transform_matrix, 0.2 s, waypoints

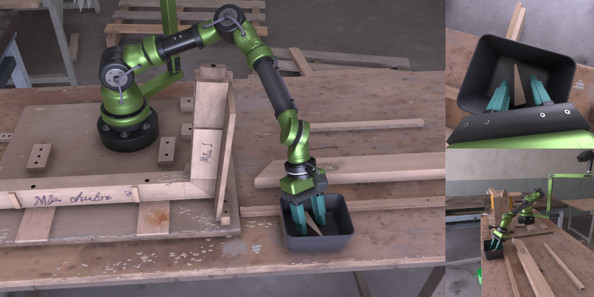R 572 58 14, 45 -19 -87, -32 -95 4, 44. Camera 838 -536 834, -49 54 -68, 75 66 -1
matrix: 0.834 -0.323 0.447 0.572 -0.263 -0.945 -0.193 0.058 0.485 0.044 -0.874 0.014; gripper: 0.044

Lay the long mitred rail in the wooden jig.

matrix: 0.835 -0.323 0.446 0.572 -0.263 -0.945 -0.193 0.058 0.484 0.044 -0.874 0.015
